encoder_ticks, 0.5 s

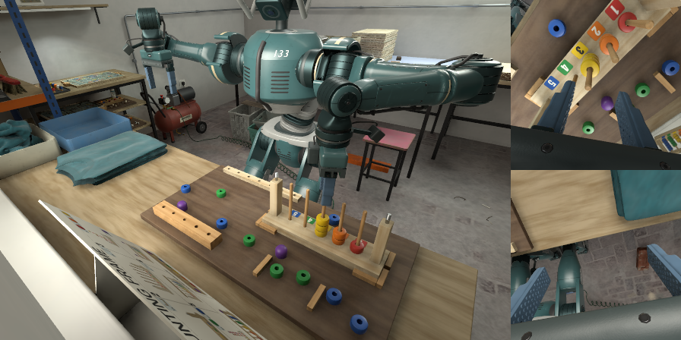R joints 122 82 -91 131 -66 110 -127, 286 -321 281, 0 0 -100, 0 -100 0, 110. L joints 114 77 -110 117 -84 90 -21, 379 350 172, 0 0 -100, 87 49 0, 46. Torso joints 333. Base. Camera 848 534 530, -66 -53 -52, -61 79 -3
3431,2981,1016,3537,1301,3297,604,110,3341,2921,794,3383,1091,3072,1813,46,333,0,0,2048

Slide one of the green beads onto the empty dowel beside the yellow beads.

3431,2981,1016,3537,1301,3297,604,110,3259,2823,802,3217,1081,3008,1698,46,333,0,0,2048
